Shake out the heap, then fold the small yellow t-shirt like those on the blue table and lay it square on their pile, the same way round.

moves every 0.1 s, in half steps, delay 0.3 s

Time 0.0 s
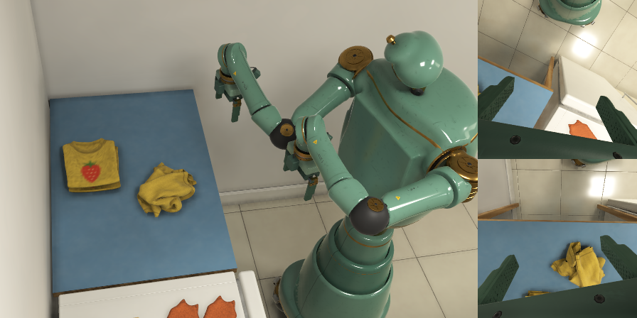C548 R523840607500600500543500410110e564813555 L574830522501600500544500410110e603779456

hold
L504498487
L510494467500500502500
R502498500 L516490444497500504500
L521488426497500506500
L525488415497500504500e554502430
L526486407497500504500e563504429
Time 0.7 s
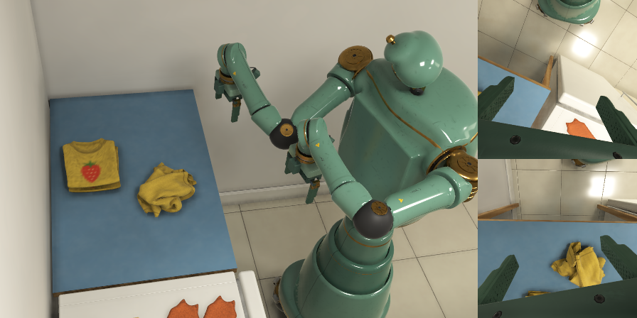C548 R523840607500600500543500410110e564813555 L576829516499600500544500410110e607778450

L527486403e571500431
L527484403498500502500e573498437
L527486409498500502500e574502444
L524488417495500503500e566502456
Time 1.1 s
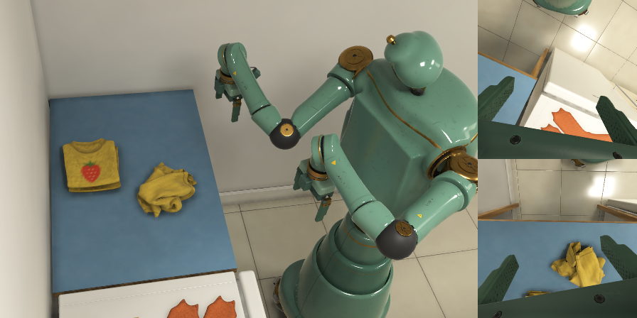C548 R523840607500600500543500410110e564812555 L581826497496600499544501410110e620778435

L520490432
L515492448497500504500
L509494469
L504498487
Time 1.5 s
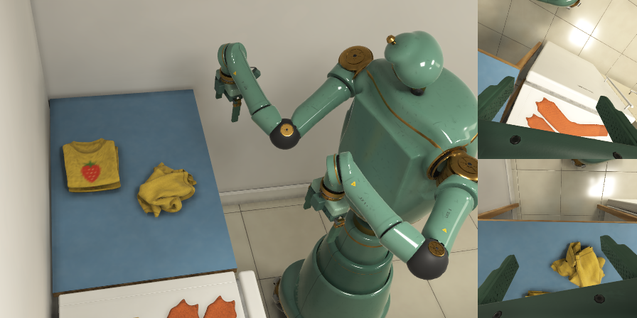C548 R523840607500600500543500410110e564813554 L585824479493600497544500410110e635778425

hold
hold
hold
hold
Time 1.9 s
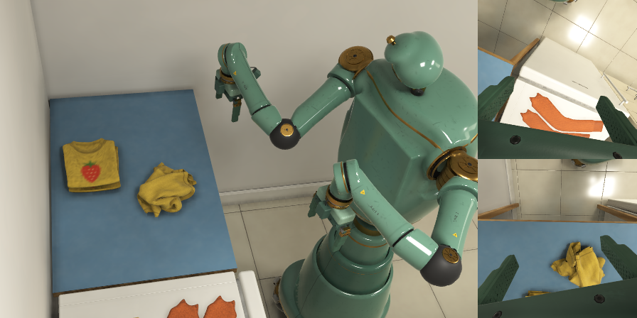C548 R523840607500600500543500410110e564813554 L586823475492600497543500410110e639779423

R498496500502500502500
R496492501501502504500
R491488503503504507500
R487484504505506509500
R485480504507508509500
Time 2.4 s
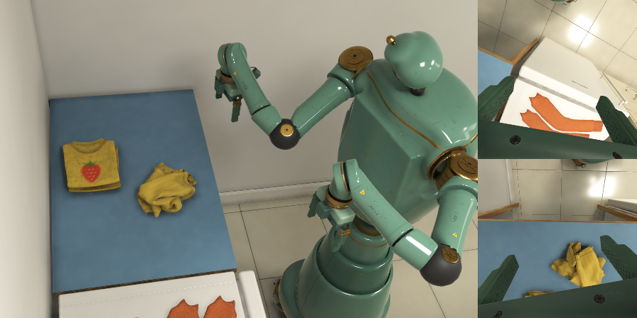C548 R522839607499600501543501410110e564813554 L586823475492600496543500410110e638779423

R483474503508508513500e502504500
R479468503509510516500e504506501
R476464500509512520500e504508503
R474458500510512522500e503512505
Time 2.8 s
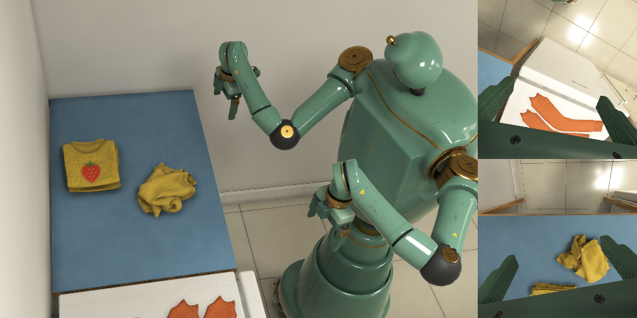C548 R520836608493600505538507408110e564814555 L586823475492600496543500410110e638779423

R472454495510510526500e503514505
R469448489509510528500e505514505
R470444483509512530500e505516505
R469438477508510534500e507516505
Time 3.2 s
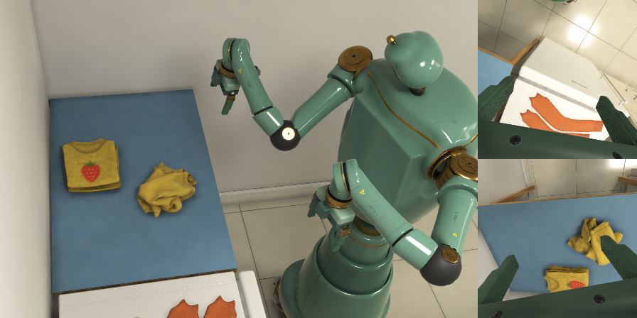C548 R514828608479597513529519406110e565816556 L586823475492600496543500410110e638779423

R471436469506508536500
R473432457504506537500
R477432445502504539500e509522508
R481430434499500540500e511522504
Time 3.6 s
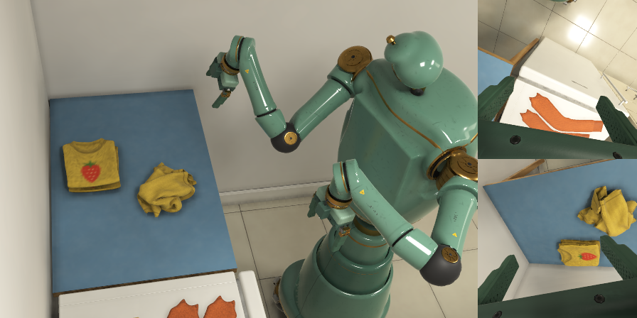C548 R508815604459589522516531406110e566819557 L586823475492600496543500410110e638778423

R487430421497496542500e513524506
R496434406495492544500e515528509
R506438393491488541500e517528509
R517444385491482539500e516528513
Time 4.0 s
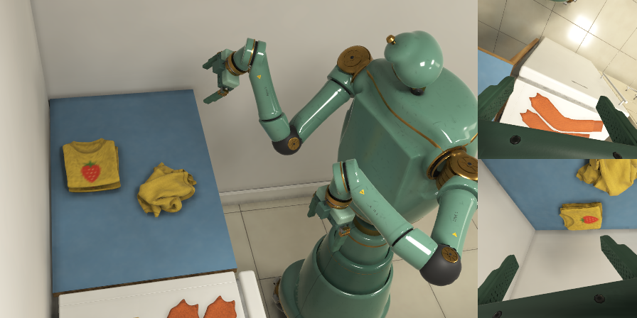C548 R503801591437573524504535406110e568824558 L586823475492600496543500410110e638778423

R528448385500474538500e513532520
R536450395517466541500e507536530
R542448408541462545500e501538543
R551452415563458549500e497538556
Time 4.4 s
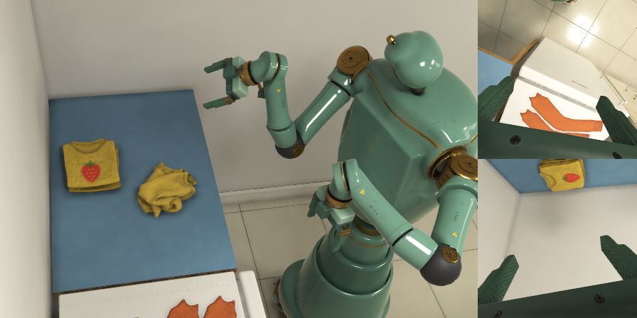C548 R505788569416552514503532405110e572830561 L586823475492600496543500410110e638778423

R563458417582458554500
R566462432607466565500e492538586
R560458459631488575500e487534599
R549450486644512583500e484524605
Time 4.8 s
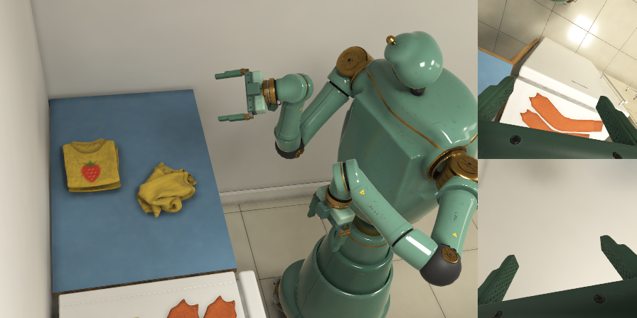C548 R514778549402519500512565425110e572838571 L586823475492600496543500410110e638778423

R543448495644530585500e485514603
R536452492636540582500e488508595
R523464484623542578500e493504588
R508476477612542572500e496500583
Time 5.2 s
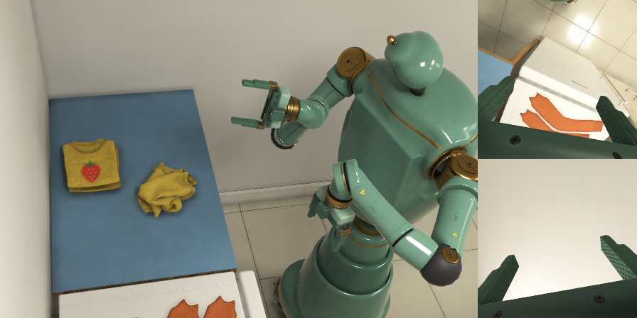C548 R526769541405470491469595510110e569843591 L586823475492600497543500410110e638779423

R496488473604540568500e499496577
R495500471598538567500e500494573
R500510465592534570500e499490567
R511512459583526575500e496486558
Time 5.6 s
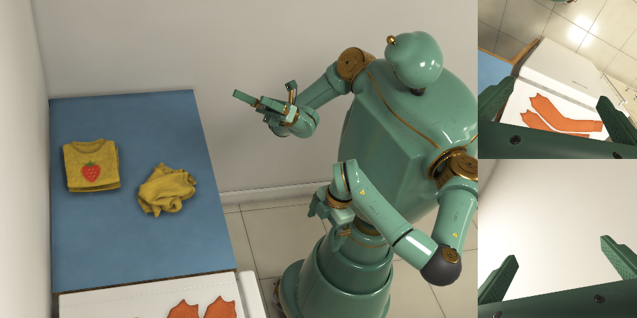C548 R530762536426438474449527582110e569843607 L586823475492600496543500410110e639778423

R523512449574516577500e490480545
R537516439566508578500e483476530
R546524433562500577500e477474516
R546538433560496575500
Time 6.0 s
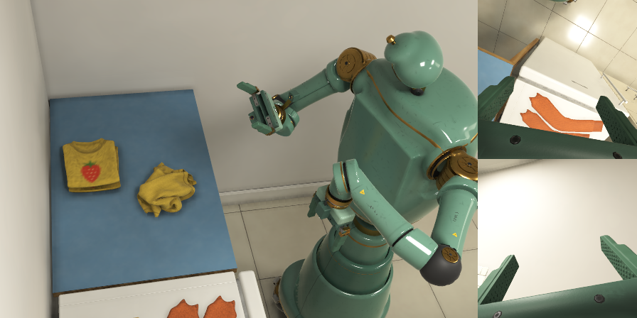C548 R531765528451432445475451583110e568841618 L586823475492600496543500410110e639778423

R539552438559492573500
R529568448559492571500
R517582460559492569500e475470504
R504594476562492567500e477468506
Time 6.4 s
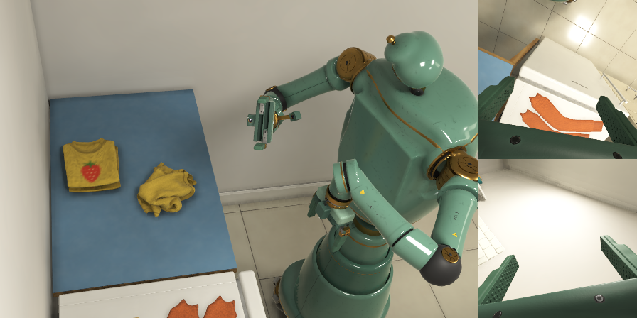C548 R540771514486446417512416553110e562835621 L586823475492600496543500410110e638778423

R490600490562492565500e477468506
R477602504561492561500e477466506
R466602519561490557500e477466506
R458600533562490553500e479466507
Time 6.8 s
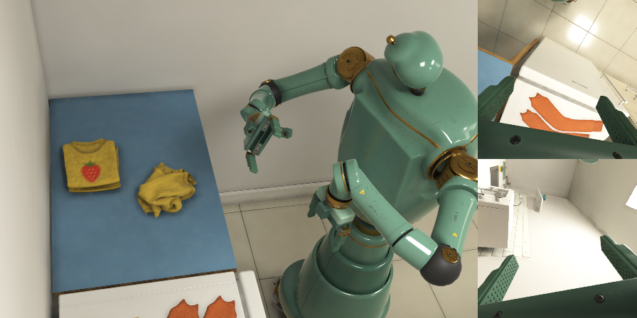C548 R543790506508485401552416517110e558829622 L586823475492600496543500410110e638778423

R454594545561492547500e479466505
R459580552562492539500e477460502
R480558545563492525500e469446493
R511530528558496506500e462432485
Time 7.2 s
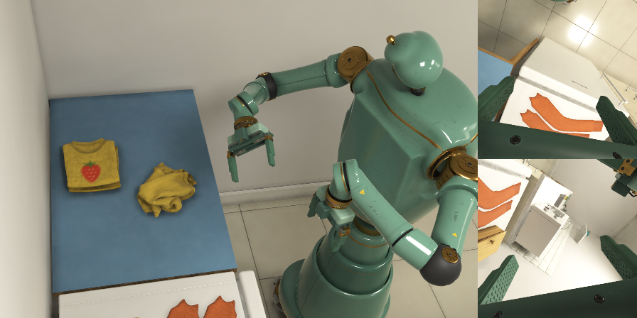C548 R535811511511533406581442489110e554823623 L586823475492600496543500410110e638778423

R538510513548504492500e463428482
R547502508540510489500e468428483
R545502512538514488500e474430484
R535504520536518490500e480432486
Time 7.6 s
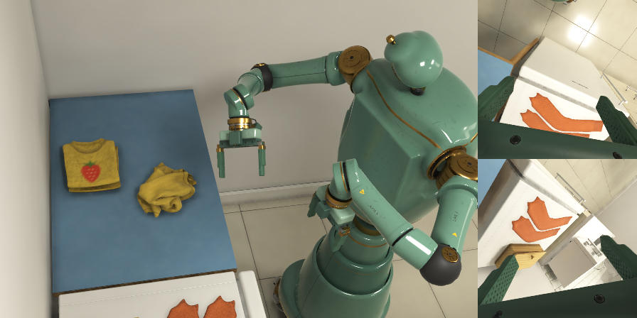C548 R533822519509569428588460472110e547811621 L586823475492600496543500410110e638779423

R528506527536522494500e484434489
R519506532533524497500e488436490
R512504535531524499500e491442492
R506502536528524503500e494446497
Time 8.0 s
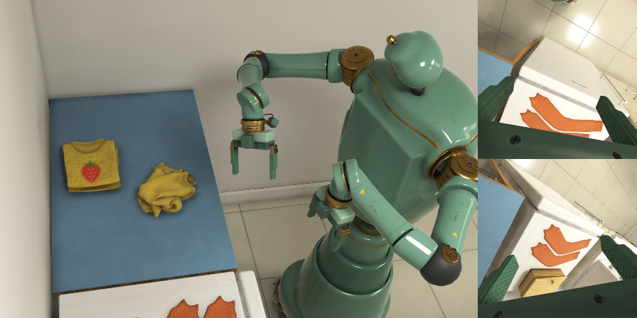C548 R542823522507585448580464452110e543796618 L586823475492600496543500410110e638778423

R502502537526524504500e497448495
R500502536524524504500e500450502
R498502536520524503500e502454502
R494498534517522505500
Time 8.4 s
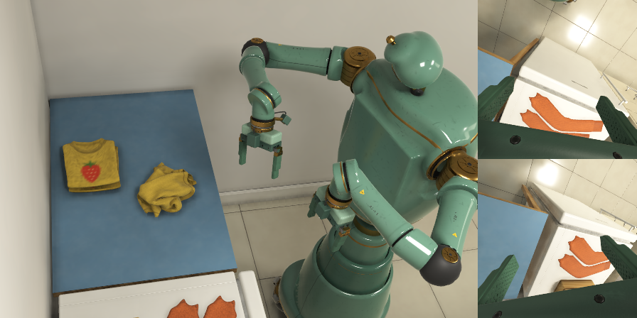C548 R544824529499594467569477432110e541785617 L586823475492600496543500410110e638779423

R495498532515522505500
R493496529513520506500
R496498526511516506500
R496498522509512506500
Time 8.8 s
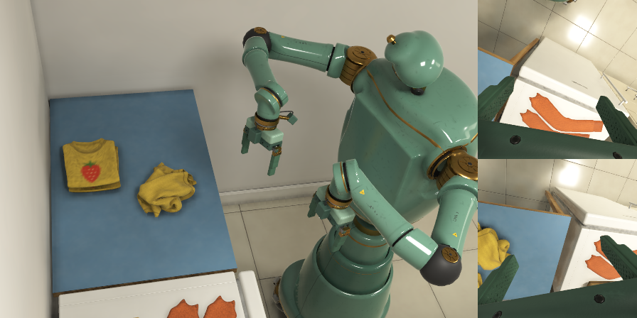C548 R543824536491598481557489418110e542777618 L586823475492600496543500410110e638778423

R497498518508510503500e502476498
R496496513506508503500
R498498510504506503500
hold
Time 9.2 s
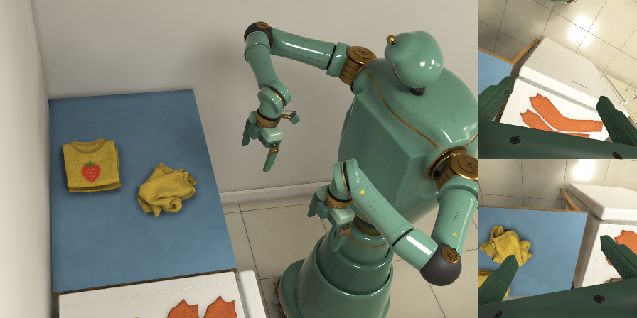C548 R542824541486598489547497412110e542772618 L586823475492600496543500410110e638778423

hold
R500498500
hold
hold
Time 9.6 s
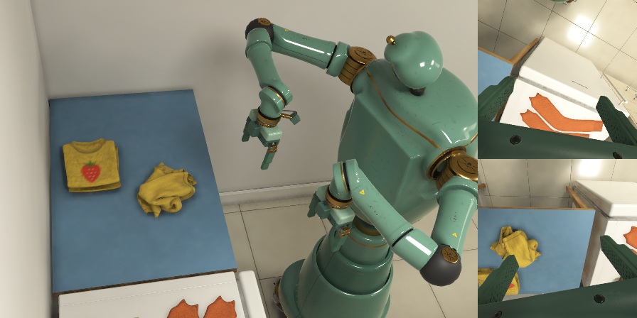C548 R542823543484598492544500410110e543771619 L586823475492600496543500410110e638778423

B501499499
B503497498
B506493495
B510489492
B514485489
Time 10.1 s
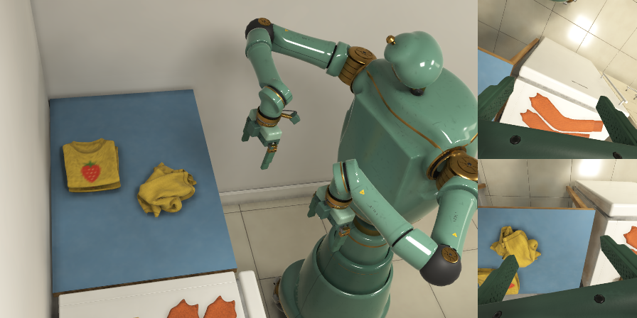C548 R541823543484598492544500410110e542771619 L586823475492600496543500410110e637779424

B517481486
B519477484
B522475482
B524473480
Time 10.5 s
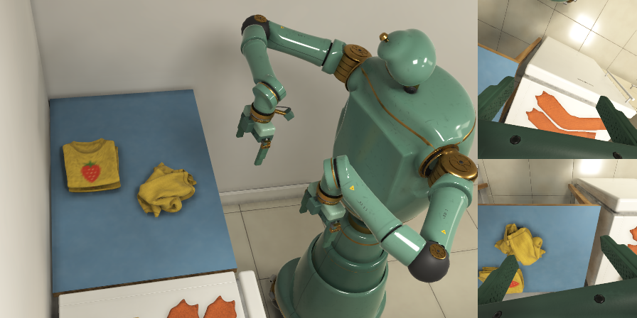C548 R534823548484598492542500409110e537771626 L578823480492600497541500409110e626779427

B526471479
B527469478
B528468478
B528468477
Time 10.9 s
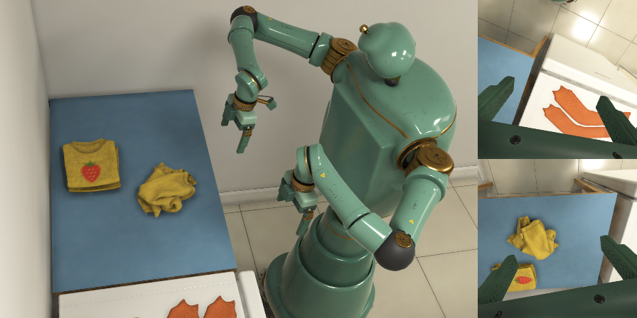C548 R521823561484598493537500407110e527771638 L560823490492600497536500407110e605779435

B527468477
B526469478
B525471480
B524474481
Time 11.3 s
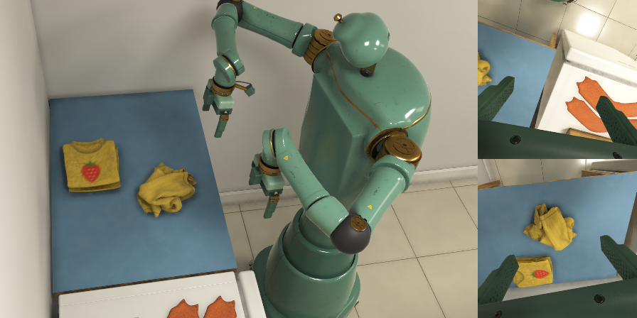C548 R505823577483598494530500405110e517771654 L540823504492600498530500404110e581779446

B522476483
B519479485
B515482487
B512486490
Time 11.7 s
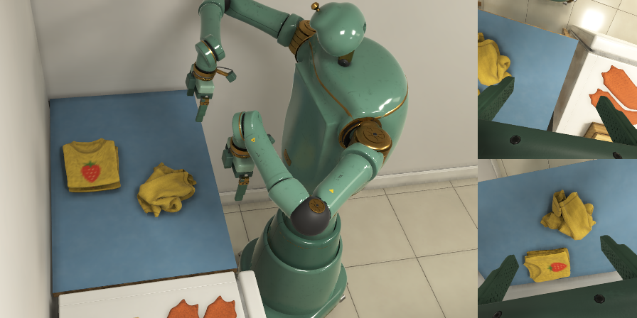C548 R493823592483598495525500403110e509771667 L523823517491600498524500403110e561779456

B509490493
B505494496
hold
hold
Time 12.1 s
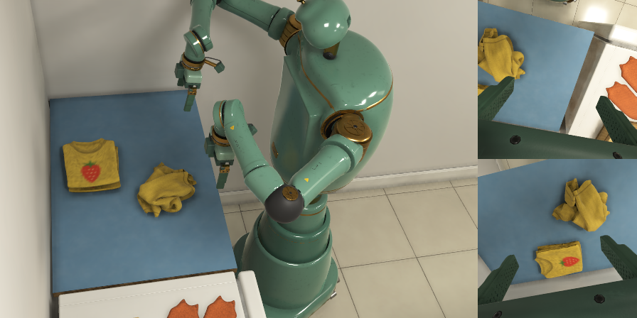C548 R486823601483598496521500402110e505771675 L513823525491600498521500402110e551778462

hold
hold
hold
R506512503500490500500 L500512510500510500500
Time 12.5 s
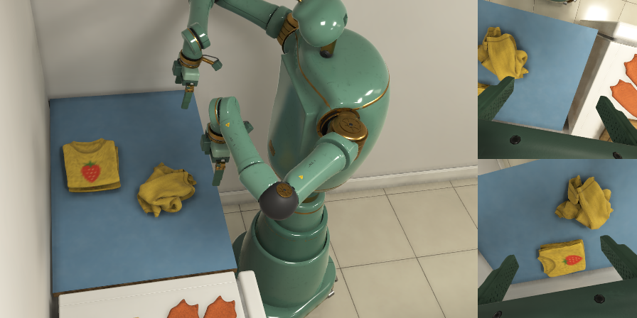C548 R485823602483598496521500402110e505771676 L512823526491600498520500402110e550778463

R513528504500482498500 L501528520500522500500
R519542507500478498500 L501542531500526500500
R521548508502478498500 L500548536500526502500
R525556510502478498500 L501556541500526502500
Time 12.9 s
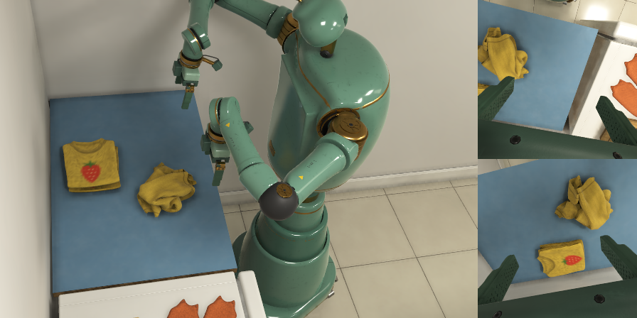C548 R486825603483598495525500403110e505773677 L512825527491600499515500401110e548781464

R527562511500478498500 L503562543500528500500
R529568511501476496500 L502568547500528500500e479564531
R531568511501476496500 L500570549500526502500e482570533
R531568511500478498500 L500570549500526502500
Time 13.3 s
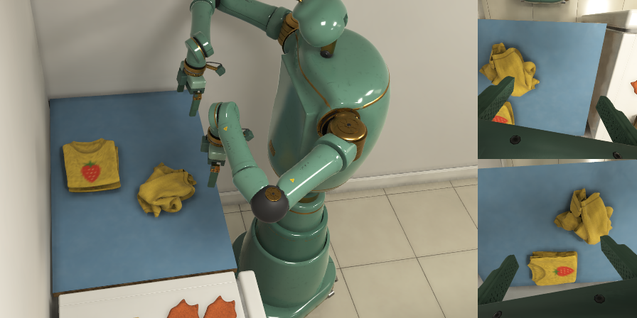C548 R490836604485599494541501409110e506781680 L512836535491600500496500400110e544790469

R531568511500478498500 L502568549502526502500
R528566513500478498500 L502564547502526502500
R527562511502478498500 L501562543500526500500
R523554508502478498500 L500556536500526500500
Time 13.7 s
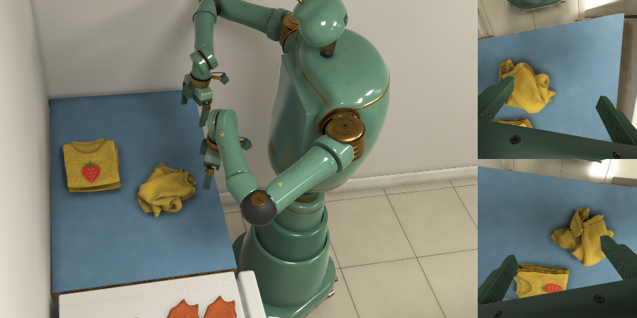C548 R496851607489599493556500417110e508791682 L512851545491600502476500403110e540804477

R521546508500478498500 L501548533500526502500
R517536507500478498500 L502536527502526502500
R513526506500480498500 L503526519502524502500e508532515
R506514503500488498500 L500512510500516500500
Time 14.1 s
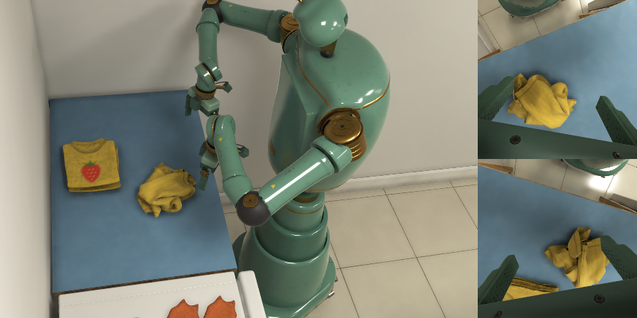C548 R501864609491599492568500427110e510799684 L512864554492600504458500409110e539814484

L500504502500506500500
hold
R502498498
L502498498500502500500
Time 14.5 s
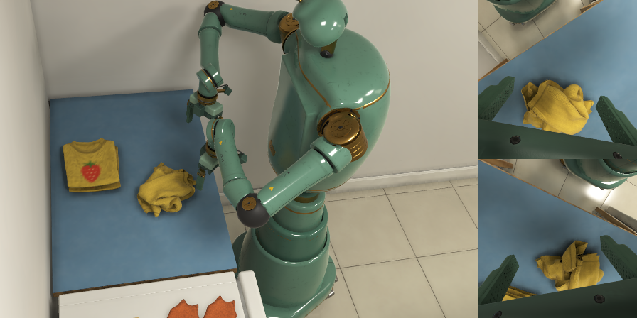C548 R503868610494599492577500436110e511801685 L512868558492600505445500416110e540818486

R501502496502504500500 L502500488500510502500
R499506492502508500500 L502504474502518502500
R498510488502512500500 L507508461504522503500
R497512483502512498488 L508508453504524503500
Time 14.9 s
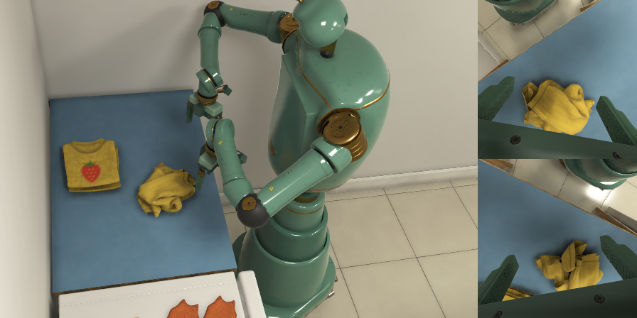C548 R503868609494599492576500435110e511801684 L512868557491599506444500417110e541818485

R497516479502514498500 L509508447502524502500
R496522473502516498477 L508510442502522502500
R495530467503518496500 L508510442502522502500
R497534459501518496474 L507510444502524502500
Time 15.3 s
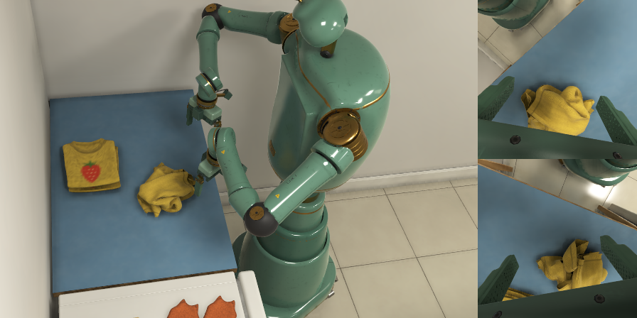C548 R503871606494600494571500429110e508803680 L513870549490599509431500427110e548819476

R496538455501518496500 L508508451502524500500
R494540452502518498488 L507506457502524500500
R494542452502518498500 L505504468502522502500e532502479
R494540452500518498488 L503504480502520502500
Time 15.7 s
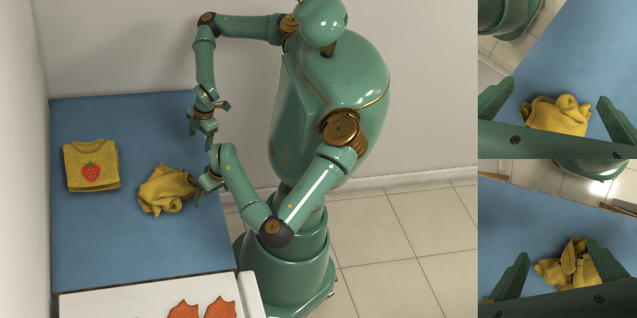C548 R502878599496600496561500421075e505808670 L514872537491599512420500440110e558819467

R495538457500518498500 L504502490502514500500
R496532461502518498489
R497526471503518496500
R497518479501516496500
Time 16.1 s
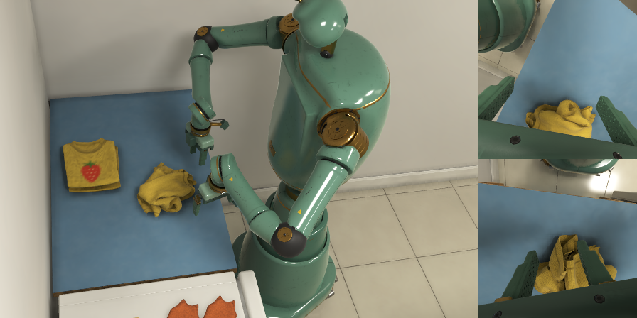C548 R500887589498600498550500413051e504814658 L515873531492598515412500453110e563819464

R500508488500510498500
R501502496
hold
hold
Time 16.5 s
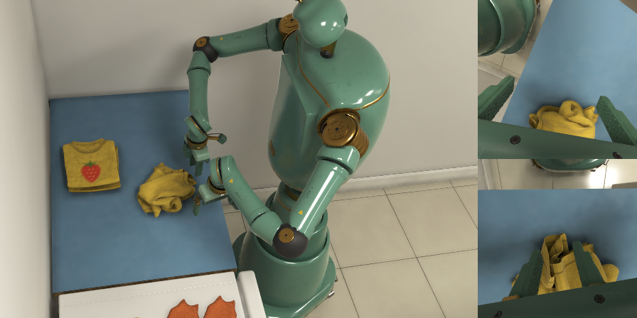C548 R499892583500600500539500408040e504816651 L515873531492598516411500454110e563819464

hold
hold
R500514500
R498530498500502502497
R497542495
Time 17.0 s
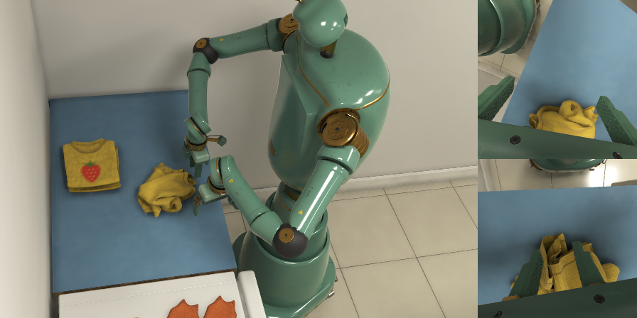C548 R499892583500600500538500408040e504816651 L515873531492598516411500454110e563819464

R494546497498500502497
R496542497498500500500
R496532497
R498516498
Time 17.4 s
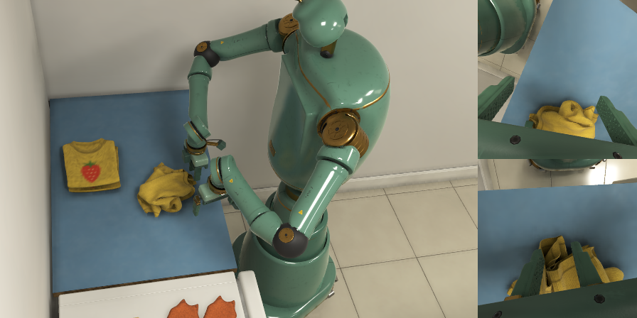C548 R499899582500600500537501407036e506821650 L515873531492598516411500454110e563819464

R500506500
hold
hold
hold
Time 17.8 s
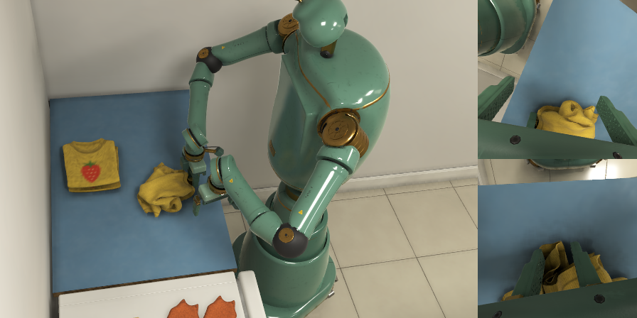C548 R498905582500600500537500407036e507823648 L515873531492598516411500454110e563819464

hold
R500500500
R500504500
R502508500
R502510500
R500510500
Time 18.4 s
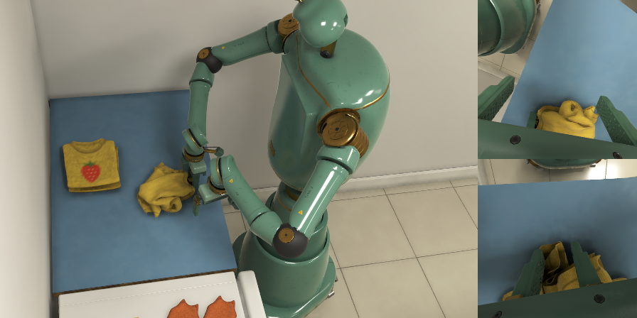C548 R498905582500600500537500407036e507824648 L515873531492598516411500454110e563819464

R500510500
R500510500
R500510500
R500500500
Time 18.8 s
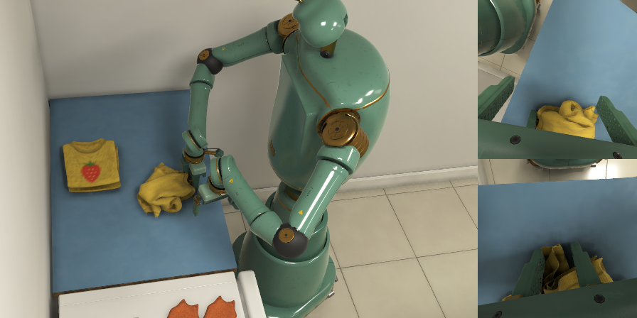C548 R498907582500600500537500407036e508825648 L515873531492598516411500454110e563819464

hold
hold
R502500500
hold
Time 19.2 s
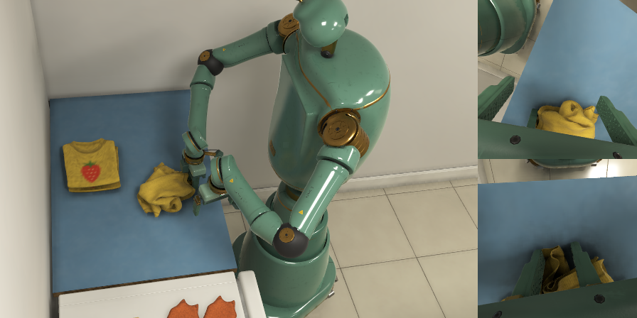C548 R498908582499600500537500407036e508825648 L515873531492598516411500454110e563819464

hold
R502500500500500500493
hold
R502502500500500500492
R500502500498500500490
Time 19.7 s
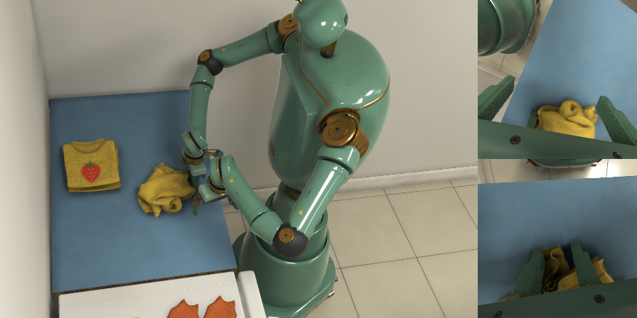C548 R498908582499600500537500407036e508825648 L515873531492598516411500454110e563819464

R500502500498500500495
hold
R500502500500500500495
hold
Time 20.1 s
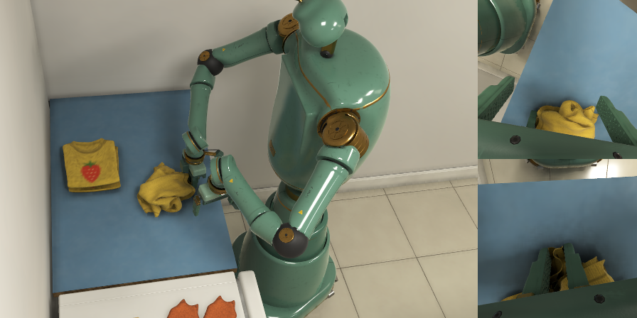C548 R498908582499600499537500407019e508825648 L515873531492598516411500454110e563819464

R502504500500500500493
hold
R502502500500500500494
hold
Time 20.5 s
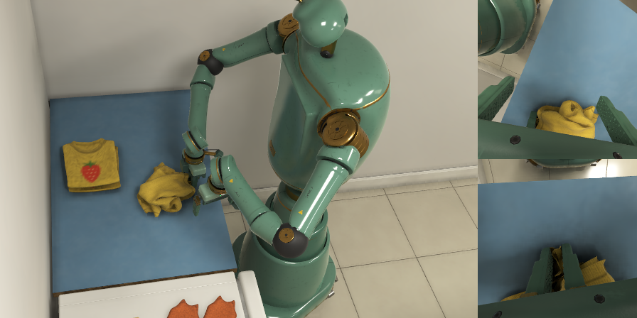C548 R498908582499600500537500407006e508825648 L515873531492598516411500454110e563819464

hold
hold
hold
hold
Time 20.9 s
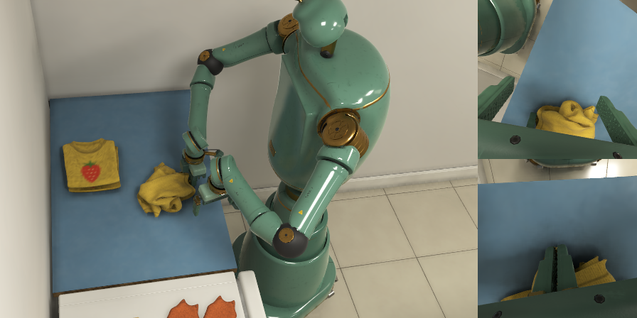C548 R498908582499600500537500407003e508825648 L515873531492598516411500454110e563819464

R503494507500494498500
R506482515500488498500
R508470526500486498500
R509464532500486500500
R508460534500486500500
R511460532502486498500
R511460532502486498500
